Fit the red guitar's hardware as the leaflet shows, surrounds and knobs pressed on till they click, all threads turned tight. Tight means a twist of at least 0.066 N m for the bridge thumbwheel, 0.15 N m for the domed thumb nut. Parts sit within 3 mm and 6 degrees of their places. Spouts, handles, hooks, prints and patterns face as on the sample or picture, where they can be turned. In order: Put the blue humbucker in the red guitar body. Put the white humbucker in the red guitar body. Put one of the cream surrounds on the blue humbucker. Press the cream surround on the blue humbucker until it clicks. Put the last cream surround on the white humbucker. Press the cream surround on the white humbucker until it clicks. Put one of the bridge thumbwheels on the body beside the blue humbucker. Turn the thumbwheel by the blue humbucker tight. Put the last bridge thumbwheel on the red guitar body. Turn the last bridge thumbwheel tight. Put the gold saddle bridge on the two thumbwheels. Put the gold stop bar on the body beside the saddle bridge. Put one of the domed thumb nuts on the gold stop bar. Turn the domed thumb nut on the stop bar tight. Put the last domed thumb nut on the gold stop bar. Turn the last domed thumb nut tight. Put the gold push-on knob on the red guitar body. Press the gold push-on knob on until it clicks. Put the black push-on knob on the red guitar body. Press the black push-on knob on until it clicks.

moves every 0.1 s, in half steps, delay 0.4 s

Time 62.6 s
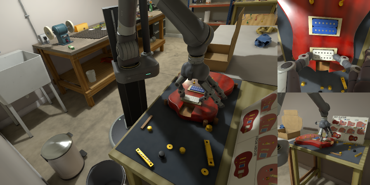C535 R551615393502600499583498444065t500451675i530625657m500540676r470625657e492493453

R500534500m500513505
Rm500514505
Rm500515505
Rt500503501m500517505
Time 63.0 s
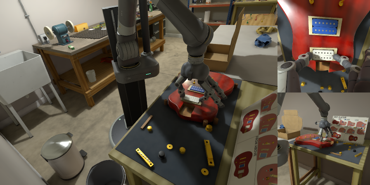C535 R551615393502600499583498444065t500452676i530625657m500541676r470625657e492493453

R500530500
R500502500m500519504
R500474500t500503500
R502474500t500501500m500513501
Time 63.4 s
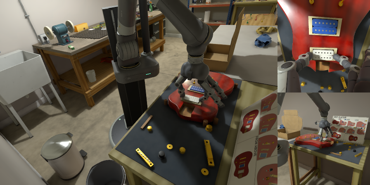C535 R551615393502600498583497444065t500452676i530625657m500541677r470625657e492493453

R500484502t500499499m500493498
Rm500488497
Rm500489498
Rt500498500m500495499
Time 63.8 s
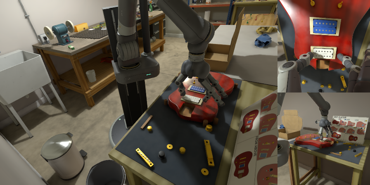C535 R551611393501600500583499444080t500455676i530625657m500558681r470625657e491492455

Rt500492502m500504501
Rt500480504m500520503
Rt500463502m500530502
Rt500465499m500536498
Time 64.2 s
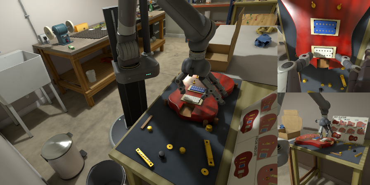C535 R551610393500600500583500444069t500453676i530625657m500546678r470625657e491492455

Rt500474497m500525497
hold
Rt500494498
Rm500501499
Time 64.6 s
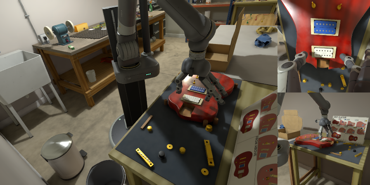C535 R551610393500600500583500444142t500417679i530625657m500583680r470625657e491492455

R498500498t500502499m500496500
R491500486t500510499m500488500
R481500471498502500500t500510499
R472500461494506496500t500510499m500490499
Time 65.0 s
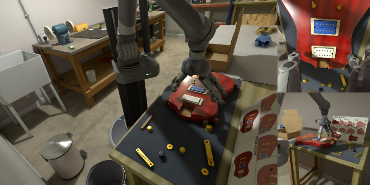C535 R551610393500600500583500444152t500409677i530625657m500590678r470625657e491492455

R468500456490510494500t500508499m500490499
R466498456486514491500t500507500m500489500
R468500456484518491500t500507500m500488500
R466500456486518491500t500507500m500488500
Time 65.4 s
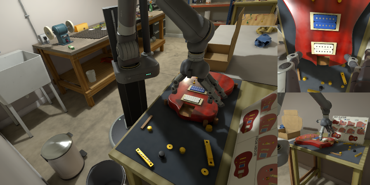C535 R547610388501600498581498442133t500420676i530625657m500577679r470625657e490492454

R466500454486518489500t500507500m500489500
R462500450486520489500t500508500m500488500
R462498448488520491500t500508500m500488500
R462500448490520492500t500509500m500488496
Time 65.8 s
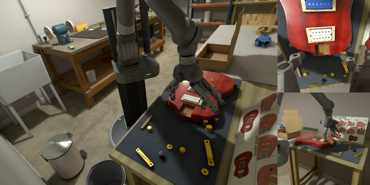C535 R540610378507599488573486433110t500428676i530625657m500562678r470625657e487491456

R460502446490520492500t500509499m500488489
R460500446492520494500t500510500m500487483
R461500444494520494500t500510500m500489487
R461504444496520494500t500510499m500490493
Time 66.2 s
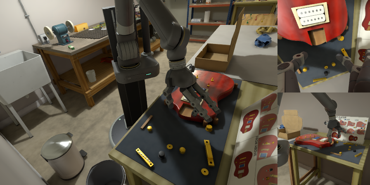C535 R532610366512597478560475424087t500437676i530625657m500547677r470625657e484491455

R463506444496520494500t500511492m500497498
R463512444498520496500t500512487m500495499
R464520450500520498500t500512484
R474536461502522498500t500511489m500497500
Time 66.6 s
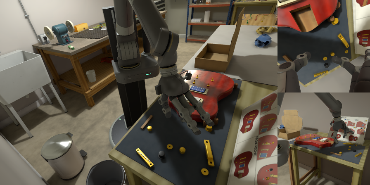C535 R523611353513595472546469417060t500448676i530625657m500531661r470625657e483492451

R485548475502520498500t500509494
R494548490500514500500t500507498
R500534498500506502500t500496504i500499501m500495498r500499501
R500518502t500494503i500501500m500499500r500499500
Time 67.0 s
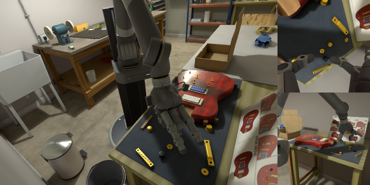C535 R515617342510595471530469410037t500466659i530625657m500527660r470625657e484496442

Rt500502499r500500499
Rt500505498m500502501r500501499
Ri500499501
hold
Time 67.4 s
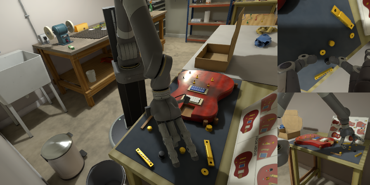C535 R515624341508595471526470408036t500465660i530626656m500525659r470623658e486499437

Rm500501500
hold
hold
R500512494514502503500
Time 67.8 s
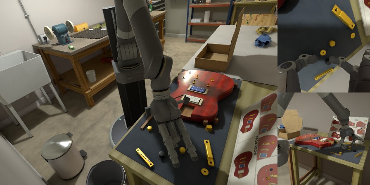C535 R515623341508595471526470408032t500470658i530624657m500526660r470625657e486499437

R502522490530502507500
R505528486536500510500
R505526488534500508500
R502520492524502505500
R500514496512500503500
R502506500
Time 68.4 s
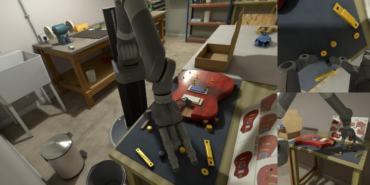C535 R515628339503599488526488404032t500471658i530624657m500527660r470625657e489506428

hold
hold
hold
R500502500
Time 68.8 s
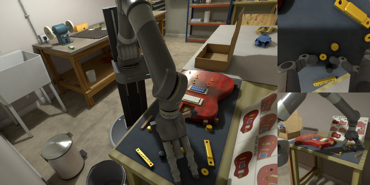C535 R515631339501600500526500403032t500471658i530624657m500527660r470625657e490512420

R500504500
hold
hold
Rt500504500m500496500
Rt500505500m500495500
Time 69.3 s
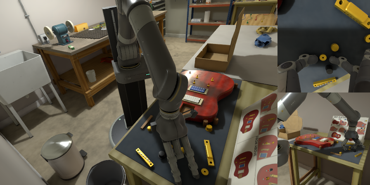C535 R515631339501600500526500404032t500471658i530624657m500527660r470625657e490512420

Rm500495500
Rt500504500m500495500
Rm500495500
Rt500503500m500495500
Rt500504500m500495500
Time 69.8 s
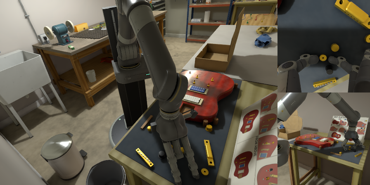C535 R515631339501600500526499404024t500475658i530624657m500522660r470625657e490512420

Rt500504500m500495500
Rt500500499m500499499
Rt500501498i500499501m500496497r500497503
R500504500t500502498i500495504m500495497r500493506
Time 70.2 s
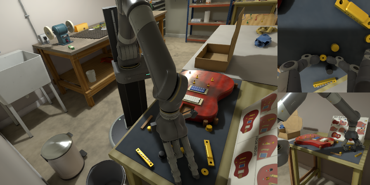C535 R515631339501600500526499404016t500477658i530624657m500517660r470625657e490512420

R500506500t500503498i500492506m500495498r500493506
R500506500t500503499i500493506r500492506
R500508500i500492506r500492506
Ri500492506r500492506
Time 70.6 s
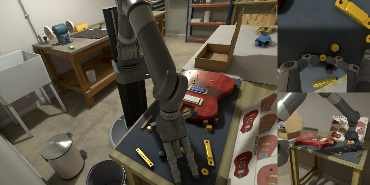C535 R515631339501600500526499404014t500478658i530623659m500516659r470622659e490512420

Ri500494504r500492506
R498506504i500493505r500492506
hold
Ri500492505
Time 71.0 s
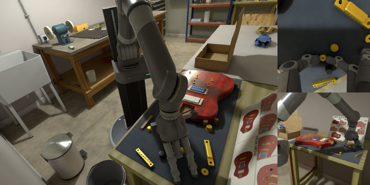C535 R516631338501600498526498404014t500478657i530616664m500516659r470617664e490512420

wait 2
R500476506i500492505
R500444508500500498500
R511422519490496494500t500504498i500492505m500495498r500496503
R524422537484494489500i500492504m500494498r500496503
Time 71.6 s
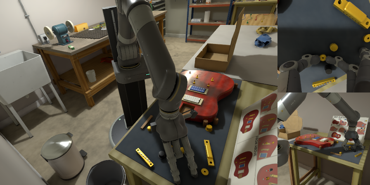C535 R515631338501600498527497404014t500478658i530614665m500516660r470615665e490511421

R541440556482494489500i500492504r500496502
R555464573484494489500i500493503r500499501
R562484579486492491500i500495503r500499500
R562494579488492493500r500498501
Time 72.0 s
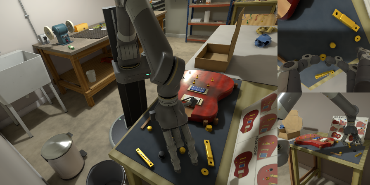C535 R519615344507599489529488405013t500478658i530601673m500515660r470608670e487502432

R562498579492494496500i500498501r500500499
R562500577494494498500
R562500577496492498500
R562500579498492500500
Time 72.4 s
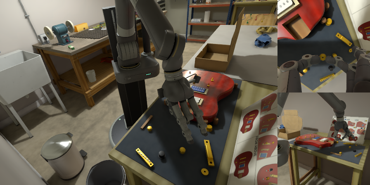C535 R532612359514597480533477408013t500478658i530596676m500515660r470603674e486493449

R562500579500494502500
R564500577502494504500
R564500577506492504500
R564500577508492506500
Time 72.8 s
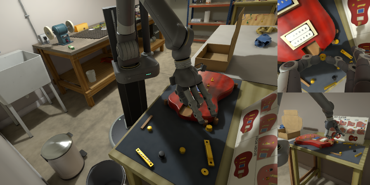C535 R546612376516596477537473411013t500478658i530595676m500515660r470601674e487490460

R565500575510494508500
R565500575514494509500
R565500575516492511500
R563500573517492513500
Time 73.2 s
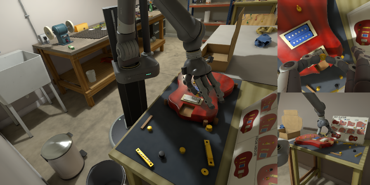C535 R560612394513597481543477413013t500478658i530595676m500515660r470601674e491489464

R555506563516494511500
R540510546512496507500
R519506525
R506502506
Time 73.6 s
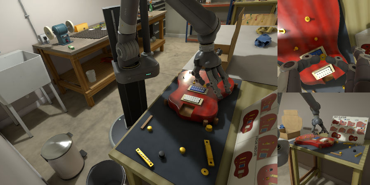C535 R574611411505600492549490413013t500478658i530595676m500515660r470601674e498492461

hold
hold
hold
hold
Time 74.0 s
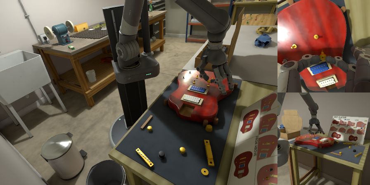C535 R580613418502600497550496414013t500478658i530595676m500515660r470601674e502494459

hold
R498502502
R496504502
R496508502
R498510500
R500510500500500502500
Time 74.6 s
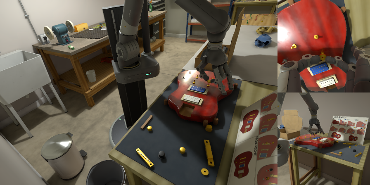C535 R580613418503600497550496414013t500478658i530595676m500515660r470601674e502494459

R500510500
R500510500
R498510500
R498510500
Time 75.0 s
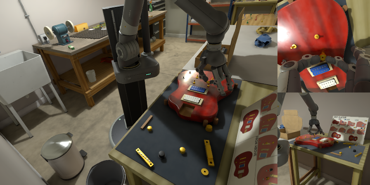C535 R579615418502600497550496414013t500478658i530595676m500515660r470601674e503494458

R500510500
R500508500t500504499m500493496
hold
hold
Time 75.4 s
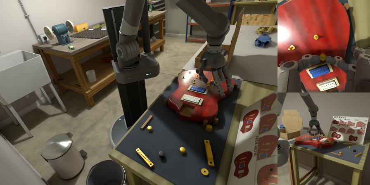C535 R579618418502600497550496414013t500478658i530595676m500515660r470601674e504494457

R498500500t500502500m500496498r500503498
Rt500500499m500500501r500501500
Rt500498500m500502500
Rt500497500m500503500r500501499
Rt500495500m500504500
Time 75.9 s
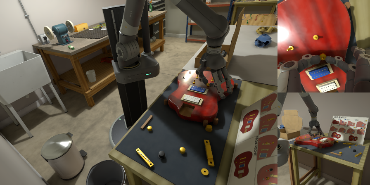C535 R579618418502600497550496414013t500478658i530595676m500515661r470600675e504495457

Rt500498500i500509496m500506500r500507496
Ri500517491r500515490
Ri500517490m500502499
Rt500501500i500516489r500514489
R502504502502500502500i500514490
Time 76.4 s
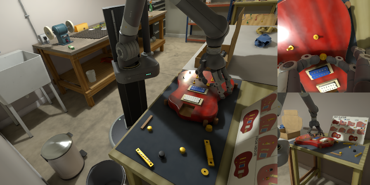C535 R579618418502600497550496414020t500475658i530595676m500519661r470601674e504495457

R502508502506498504500i500510492
R498506506i500506495r500505496
R487502513r500504496
R467498522
